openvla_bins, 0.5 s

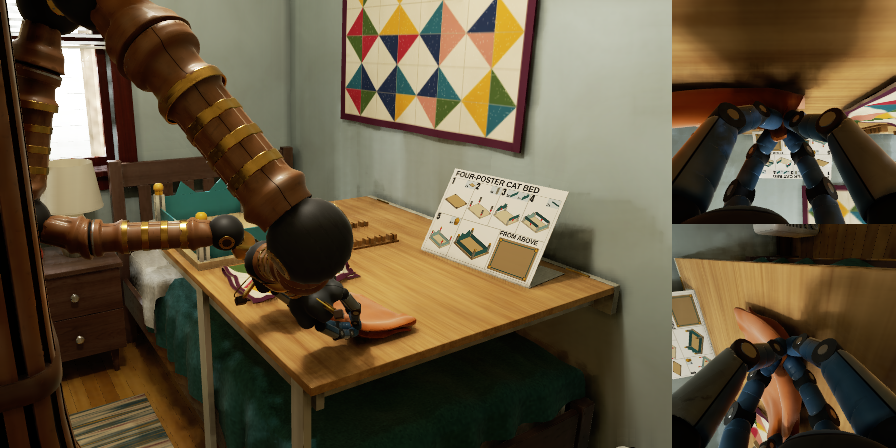R 37 225 1284, 62 54 57, -78 39 48, 2, tips 0 -6 179, 10 3 180, -5 16 178, -13 -4 175. L -73 172 1454, 62 54 57, -79 39 48, 10, tips 0 12 179, 15 0 176, 2 -18 177, -12 -3 179. Base. Camera 645, 2 -96 -29

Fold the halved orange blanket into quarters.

116 139 124 132 130 122 0 128 128 128 128 128 128 128 128 128 128 128 128 117 139 124 131 129 121 0 128 128 128 128 128 128 128 128 128 128 128 128 128 128 128
